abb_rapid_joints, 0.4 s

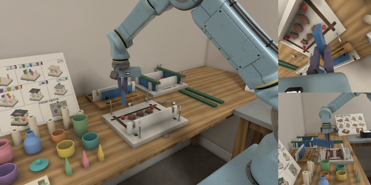R joints -27 39 -17 88 -4 65 20, 604 158 957, 0 1 -100, 53 85 1, 11. Torso joints 498. Camera -42 525 1251, 75 -53 -39, -58 -82 -1
MoveAbsJ [-26.9,38.9,-17.0,87.7,-4.3,64.5,20.4], vmax, fine, tool0;
g_MoveTo 10.9;
Set_torso [497.8];

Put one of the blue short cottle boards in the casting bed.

MoveAbsJ [-28.6,30.6,-10.1,103.8,-7.1,53.7,6.0], vmax, fine, tool0;
g_MoveTo 0.0;
